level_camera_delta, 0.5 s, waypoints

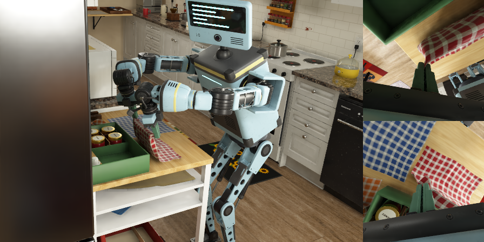R -179 706 1718, 27 95 16, 92 -21 -32, 2. L -61 707 1516, 27 95 15, 19 -20 96, 2. Base. Camera 848, 2 39 92, 100 -6 0

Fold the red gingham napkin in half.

R520512515497501505498 L520511514498499504498 B500500500
